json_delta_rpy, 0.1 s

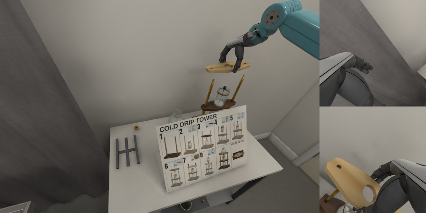R 604 -455 399, 0 1 -100, 100 0 0, 66, tips 14 6 125, 23 88 126, 6 88 125. L 448 310 684, 0 0 -100, -100 0 0, 96, tips 15 12 123, 21 -106 124, 4 -106 125. Base. Head -15 42. Camera 149 -21 652, 72 -19 -67, -26 -97 0

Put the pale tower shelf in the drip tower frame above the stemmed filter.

{"right": {"position": {"x": 1.9, "y": -9.4, "z": -11.5}, "grip": 0.54}}
